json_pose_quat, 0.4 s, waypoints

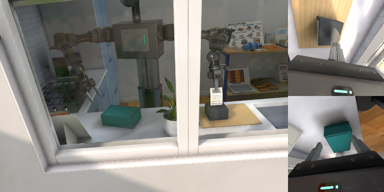R 539 -170 182, -1 42 -91, -100 -1 0, 91. L 342 605 190, 40 14 -90, 85 31 43, 0. Base. Camera 1636 615 779, -84 -33 -43, -32 94 -9
{"right": {"position": [0.539, -0.170, 0.182], "rotation": [0.151, -0.694, 0.686, 0.156], "gripper": 0.091}, "left": {"position": [0.342, 0.605, 0.190], "rotation": [0.128, 0.561, 0.798, 0.179], "gripper": 0.000}, "base": [0.000, 0.000, 0.000]}

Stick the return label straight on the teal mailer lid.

{"left": {"position": [0.348, 0.451, 0.225], "rotation": [0.129, 0.616, 0.777, 0.008]}}
